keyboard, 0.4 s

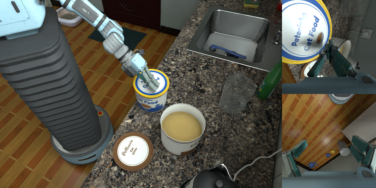R -620 587 245, 0 100 0, 95 0 31, 120. L 16 637 546, 63 70 -32, 64 -71 -29, 0. Camera 1713, -4 78 62, 100 6 0

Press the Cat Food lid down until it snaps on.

L> a16 f5 w56
